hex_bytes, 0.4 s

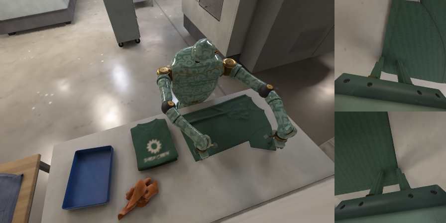R 146 1036 405, 0 100 0, 35 -1 -94, 33. L 633 1037 463, 0 100 0, 18 0 98, 34. Base. Camera 1853, -6 79 61, 100 7 0

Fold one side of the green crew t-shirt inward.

8007FF825800800800B2A7FA805819800800800B0A800800800
